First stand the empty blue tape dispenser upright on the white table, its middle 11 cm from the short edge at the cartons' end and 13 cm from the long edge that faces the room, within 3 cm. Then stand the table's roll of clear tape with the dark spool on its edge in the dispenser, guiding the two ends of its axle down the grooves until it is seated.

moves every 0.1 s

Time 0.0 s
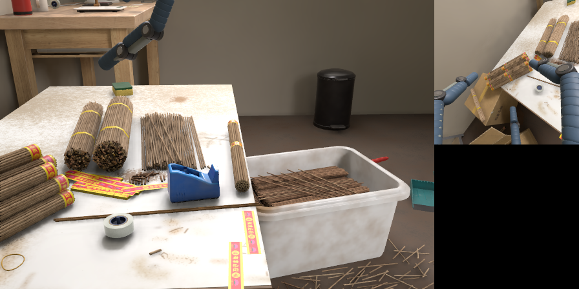C522 R464509370427556538538487592128e568350353

hold
R501500501
R502502503500501499500
R504506507499502498500
R507511512498504496500
R511516517497505495500
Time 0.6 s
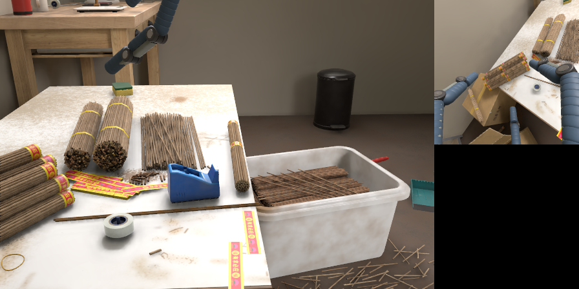C522 R465511373430559540540487591128e567350353

R515520520497507493500
R519523524496508492500
R521525526495509491500
R526529527493511490500
R529531527492513489500e486504514
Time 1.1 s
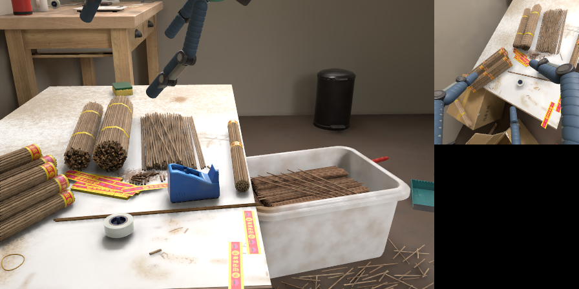C522 R475524385445571543551488585128e561352358

R532532526491513488500e488505516
R534533524489514489500e486505518
R536533522488515489500
R537533519486515490500
R536532515485516491500
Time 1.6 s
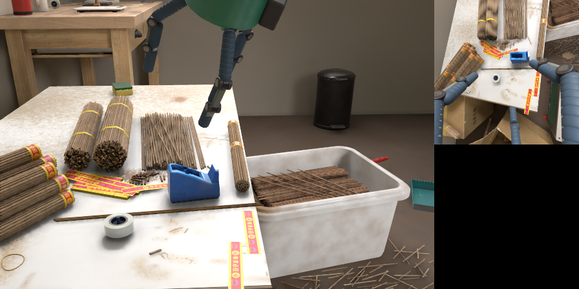C522 R493541397471588537569492572128e554354368

R534529511484517492500e485508526
R531528507484517493500
R527525505483517495500
R522522504483517497500
R516520503483518499500
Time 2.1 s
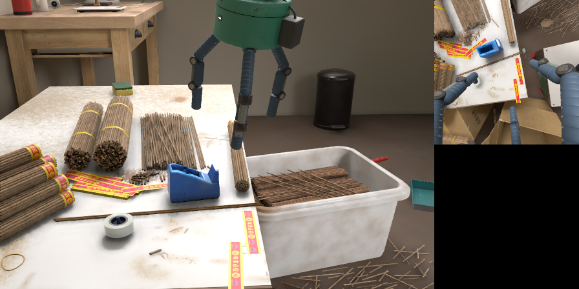C522 R508555401488598515587503548128e546358383

R513517503484518501500
R507515505485518503500e497511533
R503511507486518505500
R498510510487517506500
R495508513489517507500
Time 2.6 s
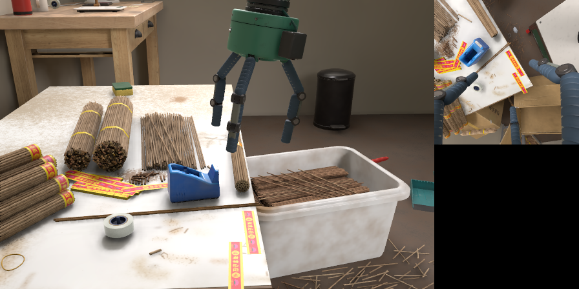C522 R511562404484598493597517515128e544364400

R494506516491517508500
R492504519492516508500
R492503521494515508500
R492503523495514508500
R494501523497513508500
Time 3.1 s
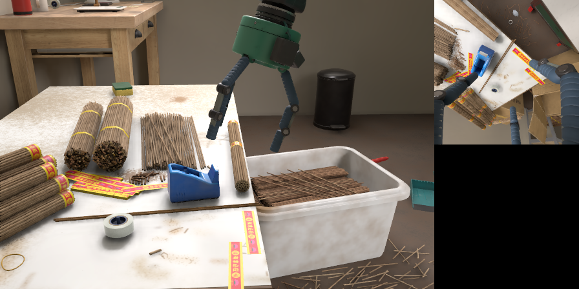C522 R507565414467594486594530484128e551370411

R495501523498512507500
R495500521499510506500
R497500520499509505500
R498500518499508504500
R498500513500506504500
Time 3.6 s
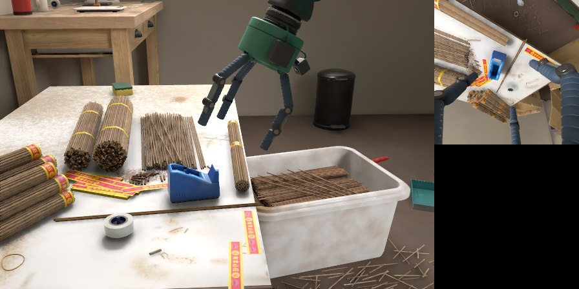C522 R505566425456589490586539467128e558374417

R499500509500504503500
R500500505
Re463492529
hold
R500500500
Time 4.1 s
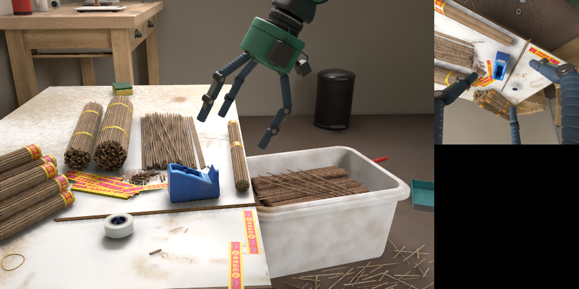C522 R505566427453588492584541464128e559375417

Re462492528
Re462492528
Re462491528
Re462491528
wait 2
R498503501500500500477
R495508501
R489516502
R485523503501501499500
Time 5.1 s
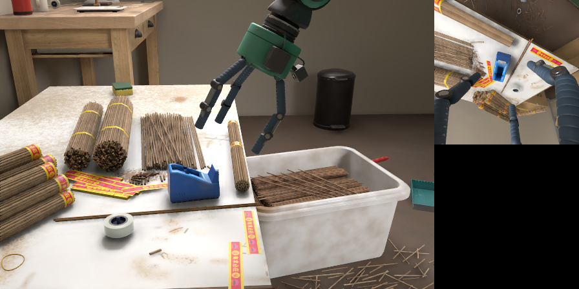C522 R503569428453588491584541464109e557379418

R481530504
R479534502
R479535501
R481533499
R486528498
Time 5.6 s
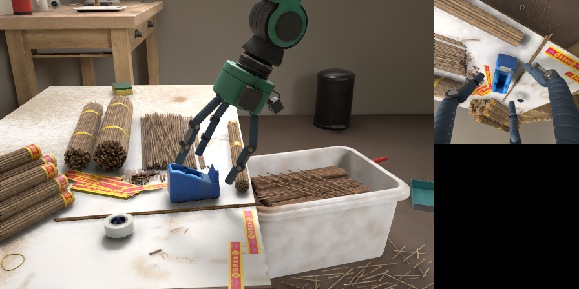C522 R492586429454589492584540463105e547395419

R489521498
R493513499
R496506500
R499503500
hold
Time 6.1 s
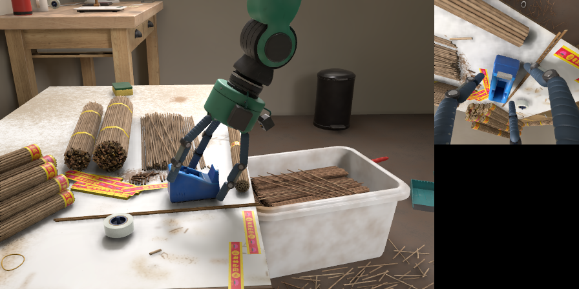C522 R489593428454589493584540463105e544402419

hold
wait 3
R500499500500500500462
hold
hold
R500500500
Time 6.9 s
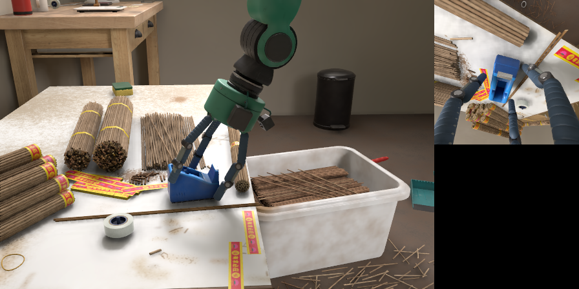C522 R489593428454589493584540463085e544402419

hold
hold
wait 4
R500497500
R500492498
R500484491
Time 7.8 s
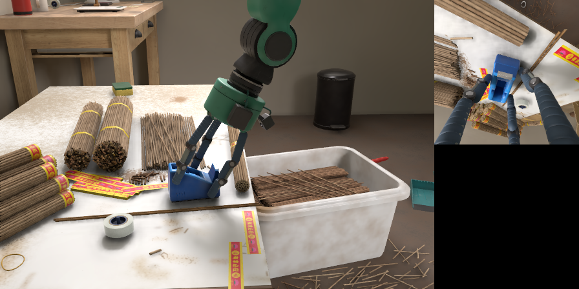C522 R489592428454589493584540463071e544401419

R501479482500499500500
R501478470
R501481460500498501500
R501489451
R501496447500498500500
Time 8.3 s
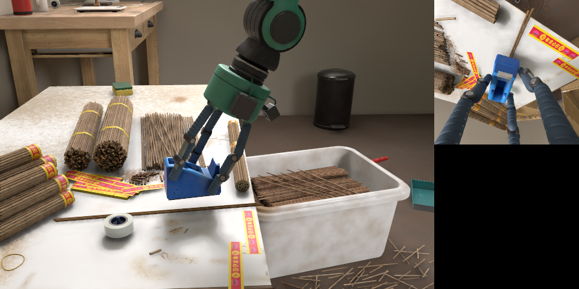C522 R489583411454588493584541465071e546392405

R501503446499497500500
R502507449
R502513459499498501500
R501516470
R501517483e489516491
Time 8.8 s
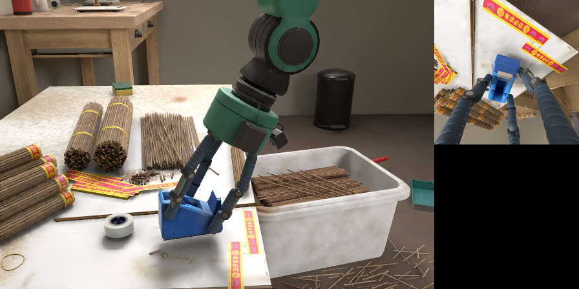C522 R490588388454588491585541467071e544397389

R501514492500499500500e487513499
R501509498e490508503
hold
R501502500
R501502500
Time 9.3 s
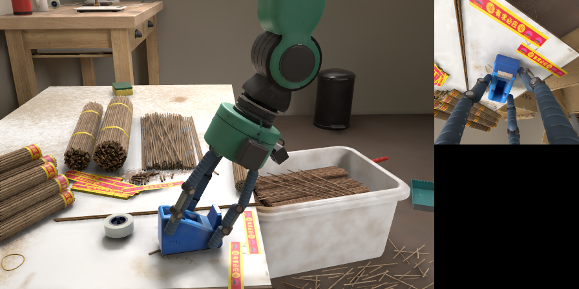C522 R490592386453588490585542468071e540400389

hold
hold
R500499500500500500500
hold
hold
hold
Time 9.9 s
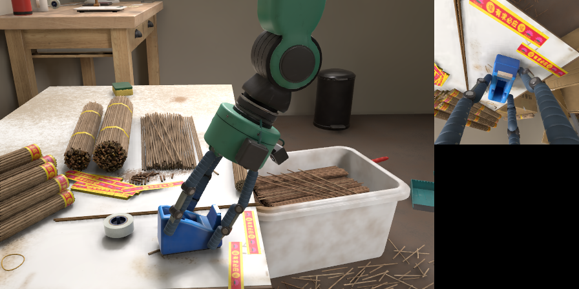C522 R490592386453588490585542468071e540401389

R500500500500500500524
hold
hold
hold
hold
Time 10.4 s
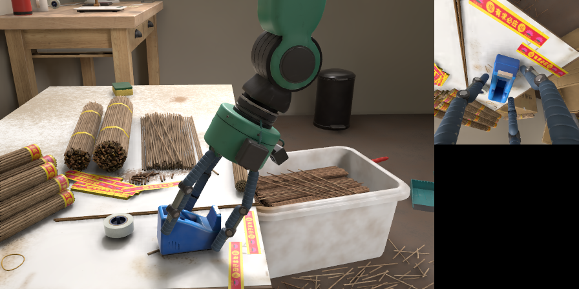C522 R490592386453588490585542468085e540401389

hold
hold
hold
R500500500500500500472
hold
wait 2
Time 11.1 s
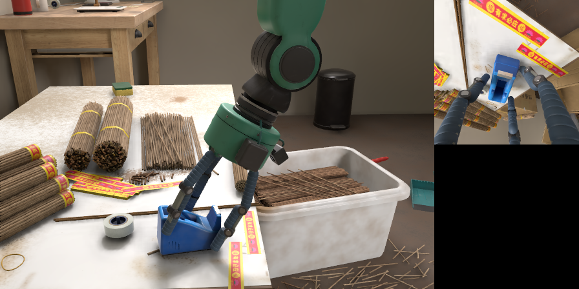C522 R490592386453588490585542468071e540401389

hold
hold
R501500500500500499500
R503500501500500498500
R505501501501500496500
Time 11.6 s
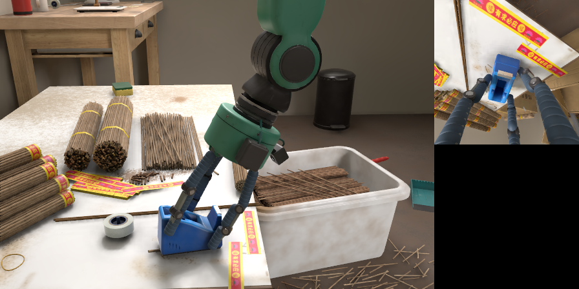C522 R490592386454588490585541468071e540400389

R505501501501500496500
R504501501
R503502501
R501502500500500499524
hold
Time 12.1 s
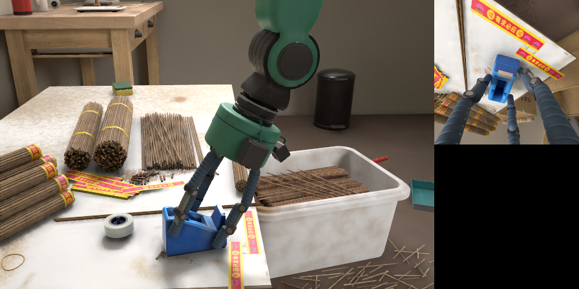C522 R491593387457590491587539469071e540400389

hold
hold
hold
hold
hold
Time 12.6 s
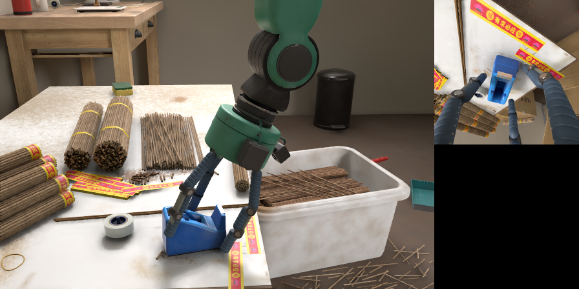C522 R492593387457590491587538469095e540400389

hold
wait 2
R500500500501501498500
R499501500502501495500
R498501499504502490500
R498502499505503486500
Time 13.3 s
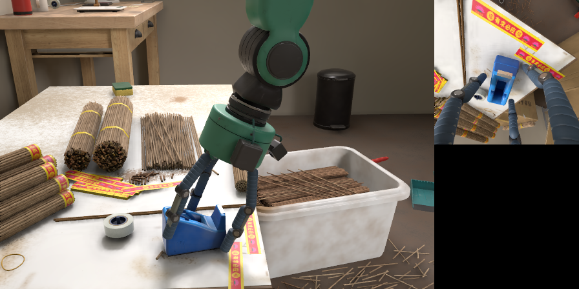C522 R491594387461592493588535468095e538399386

R498502498506503484500
R497502498506503482500
R497501498506503482500
R496501498506503483500
R498502499506503484500
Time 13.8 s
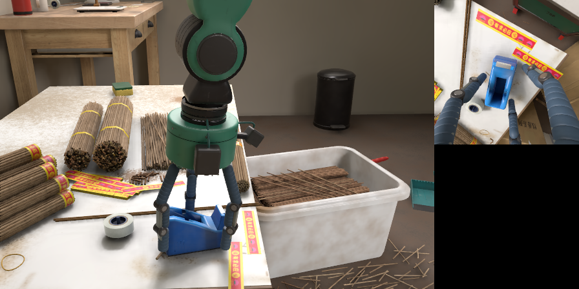C522 R490595386492600506593509465095e532399377

R499504499505503487500
R499505499503502492500
R500504499501501496500
R499502500
hold
